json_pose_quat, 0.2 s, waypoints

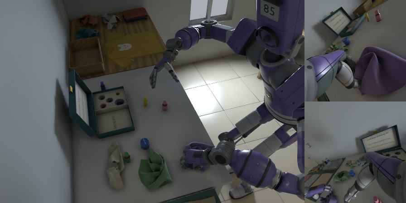R 500 -184 221, 0 86 -50, 100 0 0, 96, tips 15 -12 123, 21 106 124, 4 106 125, -13 107 122. L 479 166 15, 1 -1 -100, -77 64 -2, 36, tips 15 -21 125, 21 -72 125, 4 -72 125, -13 -73 122. Base. Camera 745 625 971, -14 -68 -72, -97 26 -5
{"right": {"position": [0.500, -0.184, 0.221], "rotation": [0.352, -0.613, -0.613, -0.353], "gripper": 0.096, "thumb": [0.015, -0.012, 0.123], "index": [0.021, 0.106, 0.124], "middle": [0.004, 0.106, 0.125], "ring": [-0.013, 0.107, 0.122]}, "left": {"position": [0.479, 0.166, 0.015], "rotation": [0.005, -0.424, 0.906, -0.007], "gripper": 0.036, "thumb": [0.015, -0.021, 0.125], "index": [0.021, -0.072, 0.125], "middle": [0.004, -0.072, 0.125], "ring": [-0.013, -0.073, 0.122]}, "base": [0.000, 0.000, 0.000]}

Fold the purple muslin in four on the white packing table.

{"left": {"position": [0.478, 0.167, 0.014], "rotation": [0.005, -0.424, 0.906, -0.008], "gripper": 0.014, "thumb": [0.015, -0.032, 0.124], "index": [0.021, -0.060, 0.125], "middle": [0.004, -0.060, 0.125], "ring": [-0.013, -0.061, 0.122]}}
